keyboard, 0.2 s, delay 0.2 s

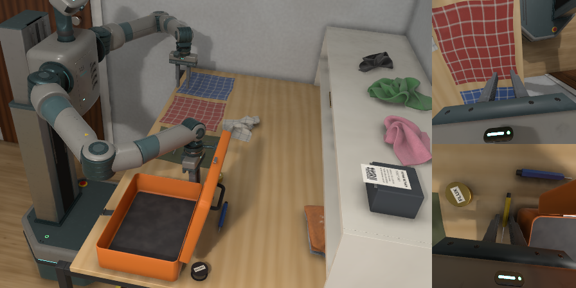R -10 1052 1194, 7 99 -10, -26 -8 -96, 27. L -102 970 1884, 0 100 0, -98 0 18, 36. Base. Camera 1068, 4 57 82, 100 -6 0

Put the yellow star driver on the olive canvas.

R> x27
